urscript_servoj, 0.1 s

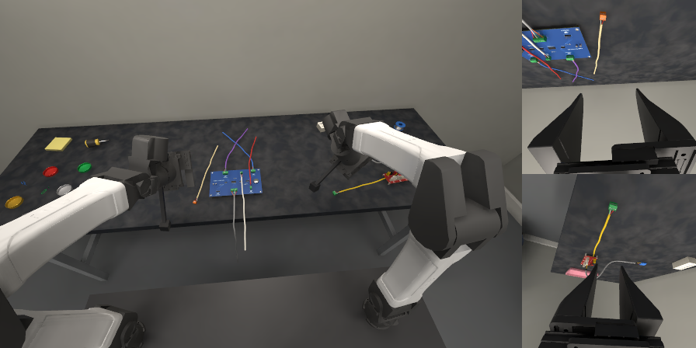R joints 7 13 101 50 126 67, 440 -317 939, 30 -55 -78, 90 44 3, 32. L joints 18 -7 124 16 102 14, 431 209 966, 74 -2 -67, -1 100 -4, 75. Head -5 52. Camera 28 -6 1499, 61 -5 -79, -9 -100 0
servoj([0.1307, 0.2258, 1.7706, 0.8696, 2.1952, 1.1662]) # right
rq_move(148) # right
servoj([0.3074, -0.1150, 2.1605, 0.2849, 1.7814, 0.2449]) # left
rq_move(0) # left
set_head([-0.0859, 0.9118])

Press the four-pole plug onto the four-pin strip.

servoj([0.1572, 0.3336, 1.7569, 0.8797, 2.2786, 1.3334]) # right
servoj([0.1593, -0.2063, 2.2469, 0.2675, 1.6753, 0.1365]) # left
